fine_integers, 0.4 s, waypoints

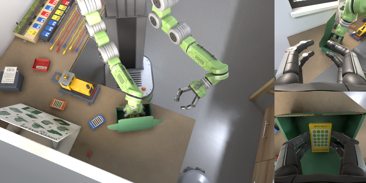R 576 4 905, 9 0 -100, -4 100 -1, 50, tips 18 -32 146, 18 34 146, -18 33 146, -18 -33 146. L 589 245 1092, 44 -76 -47, -87 -50 0, 34, tips 19 25 147, 18 -25 146, -18 -25 147, -18 25 146. Base. Camera 991 -36 2281, -38 5 -92, 8 100 2
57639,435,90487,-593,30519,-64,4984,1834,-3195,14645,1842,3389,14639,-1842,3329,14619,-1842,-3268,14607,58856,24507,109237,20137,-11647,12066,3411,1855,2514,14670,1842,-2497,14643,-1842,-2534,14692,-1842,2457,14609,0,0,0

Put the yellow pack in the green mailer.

57967,444,84564,-743,30966,-6,3500,1834,-2057,14382,1842,1633,14264,-1842,1667,14250,-1842,-1735,14311,58899,24426,109232,20135,-11664,12067,3395,1854,2513,14674,1842,-2462,14662,-1842,-2523,14698,-1842,2405,14593,-3,4,-1
